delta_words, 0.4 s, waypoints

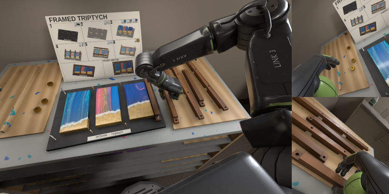R 102 462 390, 1 100 1, 99 -1 17, 29, tips 15 25 124, 24 69 125, 6 69 125, -10 40 66, -21 39 60. L -406 282 208, 0 100 1, 37 1 -93, 96, tips 15 15 122, 21 -108 123, 4 -109 124, -12 -110 120, -28 -107 100. Base. Head -23 50. Camera 495, 0 77 64, 100 0 0

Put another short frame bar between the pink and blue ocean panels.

R right 0 tipaway 0 close 13t500505500i500494500m500491500l499500500 L right 0t501499500m500500500l500499499 B500500500 E501500
